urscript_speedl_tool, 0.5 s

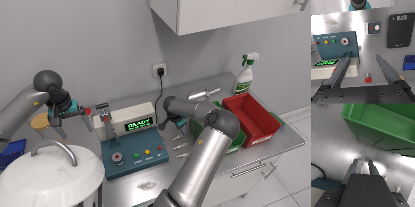R 96 742 541, 24 96 14, 53 -1 -85, 34. L -305 534 394, 0 100 0, -95 0 -31, 80. Camera 791, -3 71 70, 100 4 0

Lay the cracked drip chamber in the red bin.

speedl(in_tool([-0.005, 0.001, 0.019, 0.00, 0.00, 0.00]), a=5) # right
rq_move(148) # right
speedl(in_tool([0.000, 0.000, 0.000, 0.00, 0.00, 0.00]), a=5) # left
rq_move(0) # left
